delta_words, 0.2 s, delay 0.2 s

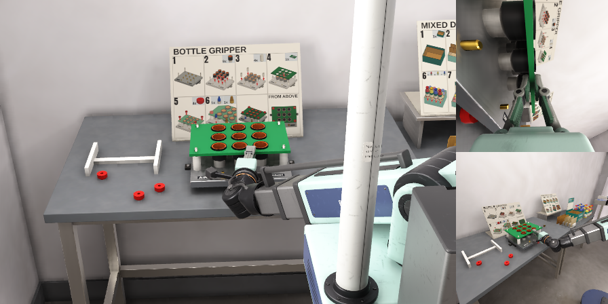R 40 829 1522, 14 -3 99, 0 -100 -3, 8. Camera 923, -1 48 88, 100 3 0

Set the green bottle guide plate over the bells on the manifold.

R down 5 tipaway 0 close 8
